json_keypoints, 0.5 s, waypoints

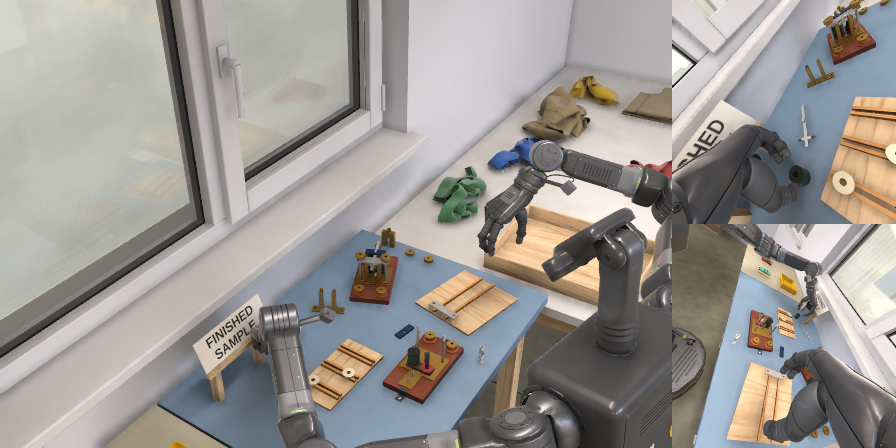R 448 -266 190, 0 0 -100, 26 96 0, 69, tips 15 5 125, 24 88 125, 6 89 125, -10 40 66, -22 39 59. L 621 267 60, 0 0 -100, -91 41 0, 36, tips 15 -21 124, 24 -72 125, 6 -72 125, -10 -40 66, -21 -39 59. Base. Camera -361 931 1167, 64 -54 -54, -67 -75 -4
{"right": {"points": [448.0, -265.7, 310.4, 436.5, -308.6, 190.4, 460.0, -222.7, 190.4], "thumb": [14.8, 4.5, 124.7], "index": [23.5, 88.4, 125.2], "middle": [6.4, 88.8, 125.3], "ring": [-10.0, 40.4, 65.8], "little": [-21.6, 38.8, 59.1]}, "left": {"points": [620.7, 267.2, 180.5, 595.5, 278.6, 60.4, 646.5, 255.9, 60.6], "thumb": [15.3, -21.2, 124.3], "index": [24.1, -72.2, 125.1], "middle": [5.9, -71.9, 124.9], "ring": [-9.5, -39.9, 65.6], "little": [-21.0, -39.0, 59.4]}, "base": [0.0, 0.0, 0.000]}

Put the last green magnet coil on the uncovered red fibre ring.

{"right": {"points": [448.0, -265.7, 310.4, 436.4, -308.8, 190.4, 460.0, -222.7, 190.4], "thumb": [14.8, 4.6, 124.7], "index": [23.5, 88.5, 125.2], "middle": [6.3, 88.3, 125.3], "ring": [-10.0, 40.4, 65.9], "little": [-21.1, 38.9, 58.6]}, "left": {"points": [620.1, 266.8, 146.9, 594.9, 278.2, 26.9, 646.0, 255.5, 27.0], "thumb": [15.2, -21.3, 124.3], "index": [24.0, -71.6, 125.1], "middle": [6.0, -71.9, 124.9], "ring": [-9.6, -39.2, 65.0], "little": [-20.9, -39.7, 58.6]}}
